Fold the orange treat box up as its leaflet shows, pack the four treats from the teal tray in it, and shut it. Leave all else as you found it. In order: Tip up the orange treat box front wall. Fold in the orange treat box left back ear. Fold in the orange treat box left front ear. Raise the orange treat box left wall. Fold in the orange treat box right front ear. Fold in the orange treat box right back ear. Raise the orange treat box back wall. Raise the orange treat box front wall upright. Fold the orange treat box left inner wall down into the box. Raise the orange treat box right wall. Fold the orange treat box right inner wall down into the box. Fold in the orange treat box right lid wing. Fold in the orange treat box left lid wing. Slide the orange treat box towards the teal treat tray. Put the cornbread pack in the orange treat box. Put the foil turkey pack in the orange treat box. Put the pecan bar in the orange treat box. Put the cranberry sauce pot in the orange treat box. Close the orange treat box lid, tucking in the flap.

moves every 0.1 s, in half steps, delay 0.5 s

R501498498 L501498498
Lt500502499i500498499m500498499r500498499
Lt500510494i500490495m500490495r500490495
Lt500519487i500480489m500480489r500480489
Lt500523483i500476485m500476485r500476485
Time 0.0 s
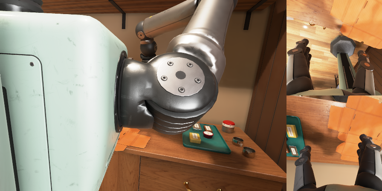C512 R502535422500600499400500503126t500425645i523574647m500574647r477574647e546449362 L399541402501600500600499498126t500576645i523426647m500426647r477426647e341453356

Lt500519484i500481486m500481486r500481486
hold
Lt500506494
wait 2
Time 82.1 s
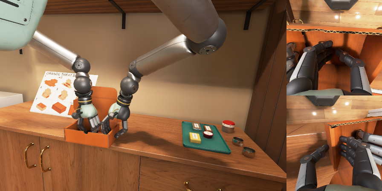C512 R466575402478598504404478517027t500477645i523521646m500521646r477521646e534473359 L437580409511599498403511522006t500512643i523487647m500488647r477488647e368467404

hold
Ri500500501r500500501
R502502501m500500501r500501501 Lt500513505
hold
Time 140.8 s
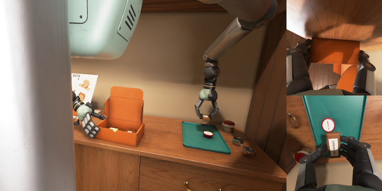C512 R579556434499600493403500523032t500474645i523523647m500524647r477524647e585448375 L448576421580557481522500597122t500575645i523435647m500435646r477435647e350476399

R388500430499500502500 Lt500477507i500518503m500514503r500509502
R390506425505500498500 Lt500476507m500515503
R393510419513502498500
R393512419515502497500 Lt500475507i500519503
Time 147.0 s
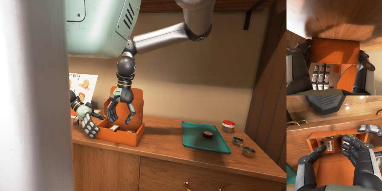C512 R480556401495600503404494526043t500469645i523530647m500529647r477530647e551456401 L448576421580557481522500597122t500575645i523435647m500435647r477435647e350476399

R621498511e595480405
R618498530500498500500
R613498543
R612496554
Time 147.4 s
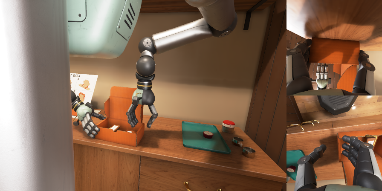C512 R506556392500600500403500526043t500469645i523530647m500529647r477529647e572453388 L448576421580557482522500597122t500575645i523435647m500435647r477435647e350475399

R608496557501498498500
R604498559
R606498560501498498500e509490482
R610496558e504490488
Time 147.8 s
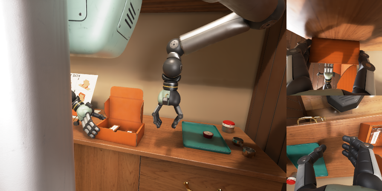C512 R532555398500600500403500525043t500469645i523530647m500529647r477529647e589450368 L448576421580557482522500597122t500575645i523435647m500435647r477435647e350475399

R608498552500498500500e499494497
R609514546e495504506
R603528540503498499500e493508517
R577528529
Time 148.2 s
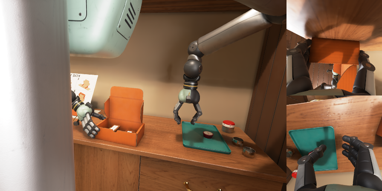C512 R556555411500600500403500524043t500469645i523530647m500529647r477529647e594448359 L448576421580557482522500597122t500575645i523435647m500435647r477435647e350475399

R552520521
R523512508
R504504500
hold
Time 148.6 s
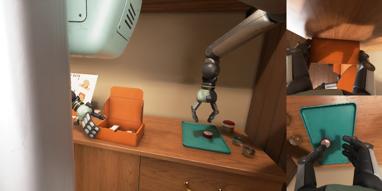C512 R579559421499600500403499523043t500469645i523530647m500529647r477529647e594448360 L448576421580557482522500597122t500575645i523435647m500435647r477435647e350475399

hold
hold
hold
R496496498
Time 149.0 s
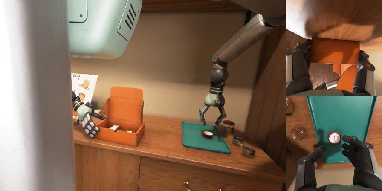C512 R587562424500600500403500523043t500469645i523530647m500529647r477529647e593449361 L448576421580557482522500597122t500575645i523435647m500435647r477435647e350475399

hold
R496496498
R496498498
hold
hold
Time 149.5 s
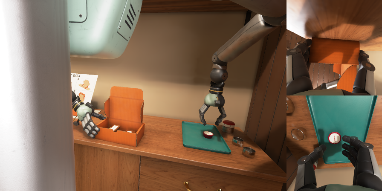C512 R586562424500600500403500523043t500469645i523530647m500529647r477529647e593449361 L448576421580557481522500597122t500575645i523435647m500435647r477435647e350475399

R499528502t500497500i500502500m500503500r500503500
R501556503498498499500t500494500i500506500m500506500r500506500
R501566503t500491500i500509500m500509500r500509500
R499560502t500489500i500511500m500511500r500511500
R498544499t500488500i500511500m500512500r500512500
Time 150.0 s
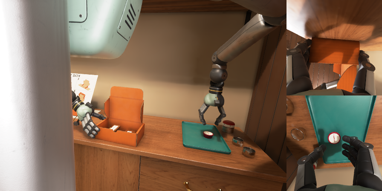C512 R586562424500600500403500523043t500469645i523530647m500529647r477529647e593449361 L448576421580557482522500597122t500575645i523435647m500435647r477435647e350475399

R499526497
R497510496
Rt500497499
hold
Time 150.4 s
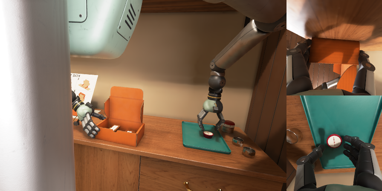C512 R587573425500600499402500522055t500463645i523537647m500536647r477536647e589456367 L448576421580557481522500597122t500575645i523435647m500435647r477435647e350475399

hold
Rt500503500i500497500m500497500r500497500
Rt500505500i500496500m500495500r500496500
Rt500505500i500496500
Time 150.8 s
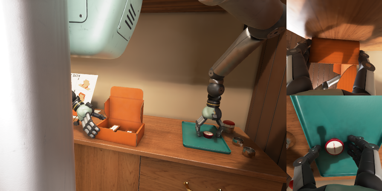C512 R586579425500600499402500522075t500453645i523545647m500546647r477546647e588458368 L448576421580557482522500597122t500575645i523435647m500435647r477435647e350475399

Rt500505500i500496500m500495500r500496500
Rt500505500i500495500m500495500r500495500 Lt500474507r500508501
Rt500505500i500495500m500495500
Rt500505500i500495500m500495500r500495500
Rt500505500i500495500m500495500r500495500
Rt500505500i500495500m500495500r500495500 Lt500476507
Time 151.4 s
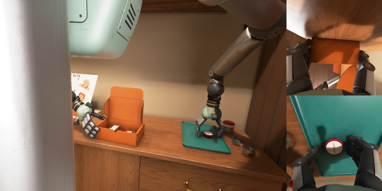C512 R586579425500600500402500522068t500456645i523542647m500542647r477543647e588458368 L448576421580557481522500597122t500575645i523435647m500435647r477435647e350475399

Rt500505500i500494500m500495500r500495500
Rt500505500i500494500m500495500r500494500
Rt500505500i500494500m500494500r500494500
Rt500505500i500494500m500494500r500494500
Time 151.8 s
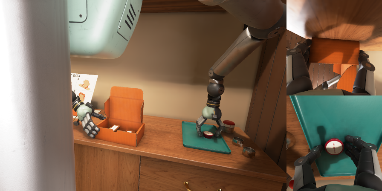C512 R586579425500600500402500522057t500462645i523536647m500536647r477537647e588458368 L448576421580557482522500597122t500575645i523435647m500435646r477434646e350475399

Rt500499500i500494500m500500499r500494500 Lt500474507m500515503
Rt500499500i500494499m500500499r500494499
Ri500494499r500494499
Ri500494500r500494500
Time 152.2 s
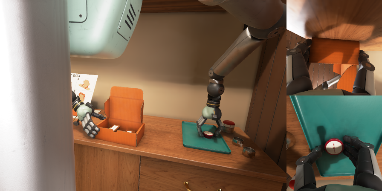C512 R586579425500600500402500522047t500467645i523530647m500531647r477531647e588458368 L448576421580557482522500597122t500575645i523435647m500435647r477434646e350475399

Ri500499500r500495500
Ri500501500r500495500
Rr500495500
Rr500495500
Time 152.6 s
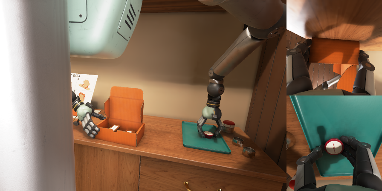C512 R586579425500600500402500522047t500466645i523523647m500531647r477524647e588458368 L448576421580557482522500597123t500575645i523435647m500435647r477434646e350475399

Ri500499500r500499500
Rt500504499i500497499m500498500r500499499
Rt500505499r500499499
Rt500505499i500497499r500498499
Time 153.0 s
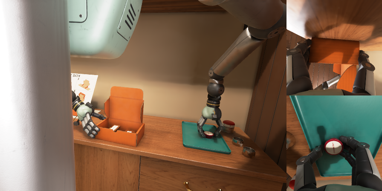C512 R586579425500600500402500522047t500466645i523523647m500531646r477518647e588458368 L448576421580557482522500597123t500575645i523435647m500434647r477434646e350475399

R498500499t500506499i500497499m500498500r500497499
Rm500497499
R498496499t500506499i500496499r500497499
hold
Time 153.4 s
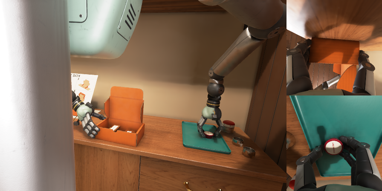C512 R586579425500600500402500522046t500466645i523522647m500530646r477517647e588458368 L448576421580557482522500597122t500575645i523435647m500434647r477434646e350475399

R501498498m500497500
R499490497
R499472497
R498450499
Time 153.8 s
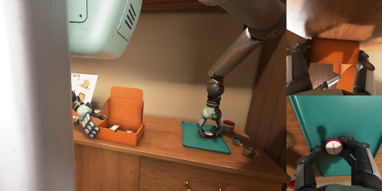C512 R586579425500600500402500522044t500467645i523522646m500529646r477516646e588458368 L448576421580557482522500597122t500575645i523435647m500434647r477434646e350475399

R497428496
R482420491e514458482
R454428480500502500500t500506499
R425446470t500507499i500495499m500496499r500497499
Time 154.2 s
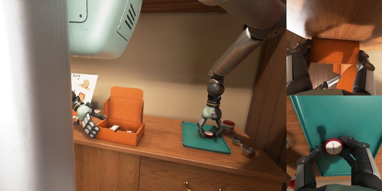C512 R586577425500600500402500522044t500468645i523522646m500529646r477516646e589457367 L448576421580557482522500597122t500575645i523434647m500434647r477434646e350475399

R404462459t500508499r500496499
R390476451
R386490442497502501500t500505499i500496499m500497499r500498499
R389498440t500506499e492500519
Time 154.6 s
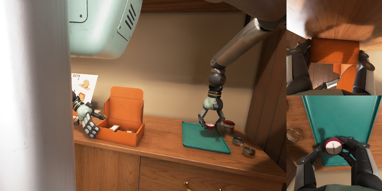C512 R584563424500600500402500522044t500468645i523522646m500529647r477516646e593449361 L448576421580557482522500597122t500575645i523434647m500434647r477434646e350476399

R389500435r500498500
R389500435500502500500 Lm500516503r500510502
R388500434
R387500443499502502500
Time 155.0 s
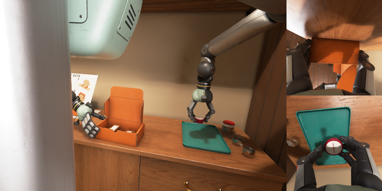C512 R562556415501600500403500523043t500468645i523521647m500529646r477515646e594448359 L448576421580557482522500597122t500575645i523435647m500434647r477434646e350476399

R385500449497502501500e444512581
R382500463e423512595
R377500481500502500500e410516599
R376502500498502499500e386514601
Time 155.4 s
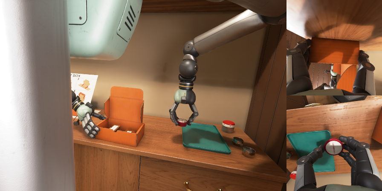C512 R538556401501600500403501524044t500468645i523521647m500529646r477516647e590449366 L448576421580557482522500597122t500575645i523435647m500435647r477434646e349476399

R378500522497500496500e364500596
R381500542497500492500e348484587
R387502552496500487500e336474572
R404504549497500485500e352474549
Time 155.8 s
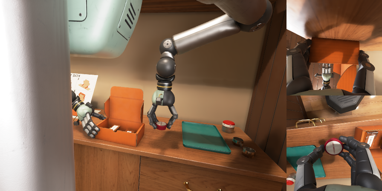C512 R513556392501600500403501525044t500468645i523521647m500529646r477515647e574453386 L448576421580557482522500597122t500575645i523435647m500435647r477434646e350475399

R432502539499500488500e389486527
R463500523498500495500
R486498509
hold
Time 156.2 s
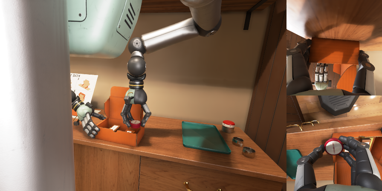C512 R486557399506600498404506526044t500468645i523521647m500529646r477515647e541450405 L448576421580557481522500597122t500575645i523435647m500435647r477434646e350476399

hold
R501498498502500501500
hold
hold
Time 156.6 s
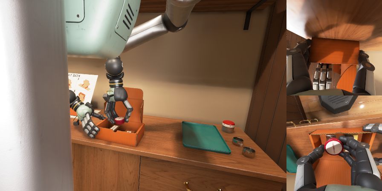C512 R473557406514599496404514526044t500468645i523521647m500529646r477515647e526448409 L448576421580557482522500597122t500575645i523435647m500435647r477434646e350475399

hold
hold
R505500498
R506500497
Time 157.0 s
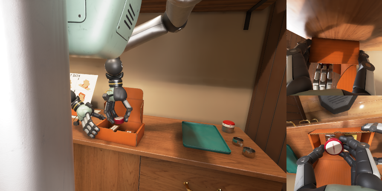C512 R473557406513599496404514526044t500468645i523521647m500529646r477515647e526448409 L448576421580557482522500597122t500575645i523435647m500435647r477434646e350475399

hold
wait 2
R506506519499500497500
R513518536500500496500
R524534531499500493500
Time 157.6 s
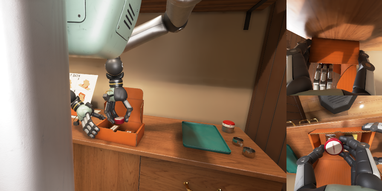C512 R474557406513599496404513526044t500468645i523521647m500529646r477515647e527448409 L448576421580557482522500597122t500575645i523435647m500435647r477434646e350475399

R532546517499500493500
R529552504500500496500
R522552498
R511536497
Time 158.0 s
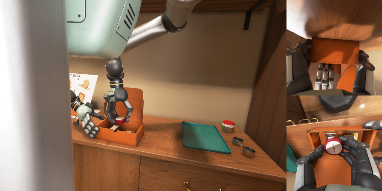C512 R475559410515599496405515526044t500468645i523521647m500529646r477515647e526449409 L448576421580557482522500597122t500575645i523435647m500435647r477434646e350475399

R504518497
R501506498
Rr500498499
R501500498t500505499
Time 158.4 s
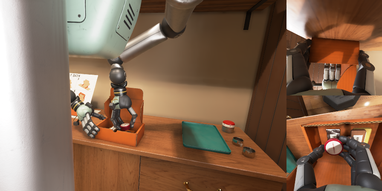C512 R480571412519598495405519526044t500468645i523521647m500529646r477515647e525456408 L448576421580557482522500597122t500575645i523435647m500435647r477434646e350475399

hold
Rt500504500i500497500m500498500r500499500
Rt500502500i500499500m500499500
Rt500500499i500501500m500501500r500501500
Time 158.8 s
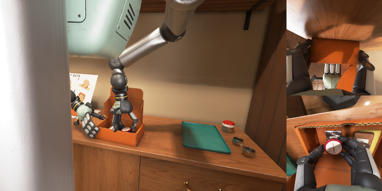C512 R481573412518598495405519526043t500468645i523521647m500529646r477515647e525458408 L448576421580557482522500597122t500575645i523435647m500435647r477434646e350475399

Rt500500499
Rt500499500i500501500m500502500r500501500
Ri500501500r500502500
Rt500497500i500504500m500504500r500504500
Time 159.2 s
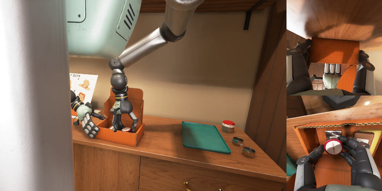C512 R481573412518598495405519526044t500467645i523521647m500529646r477515647e525458408 L448576421580557482522500597122t500575645i523435647m500435647r477434646e350475399

Rt500493500i500510500m500509500r500510500
Rt500493500i500513500m500512500r500513500
Rt500495500m500512500r500514500
Rt500499500i500505500m500509500r500511500
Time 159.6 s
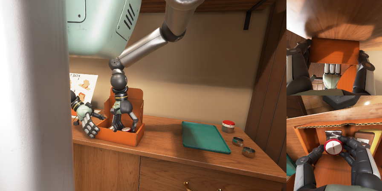C512 R481573412518598495405519526047t500466645i523523647m500530646r477516647e525458408 L448576421580557482522500597122t500575645i523435647m500435647r477434646e350475399

Rt500501500m500506500
R501498498t500502500
R501492498t500503500m500502500
R501484498m500501500
